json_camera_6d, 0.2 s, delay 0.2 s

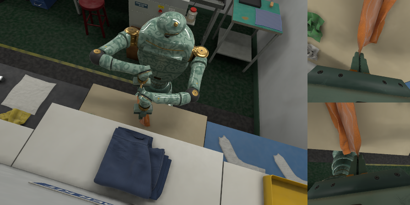R -102 -89 1192, -23 46 86, -97 -3 -24, 2. L -86 96 1102, -22 58 79, 97 4 24, 2. Base. Camera 1198, 10 -45 -89
{"right": {"position": [-0.102, -0.089, 1.192], "rotation": [0.087, 0.886, -0.454, -0.969, -0.030, -0.244], "gripper": 0.002}, "left": {"position": [-0.086, 0.096, 1.102], "rotation": [-0.110, -0.814, 0.571, 0.970, 0.036, 0.239], "gripper": 0.002}, "base": [0.000, 0.000, 0.000]}

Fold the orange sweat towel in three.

{"right": {"position": [-0.106, -0.100, 1.136], "rotation": [0.331, 0.846, -0.417, -0.894, 0.140, -0.425], "gripper": 0.001}, "left": {"position": [-0.039, 0.080, 1.054], "rotation": [-0.352, -0.787, 0.507, 0.898, -0.132, 0.419], "gripper": 0.002}, "base": [0.000, 0.000, 0.001]}
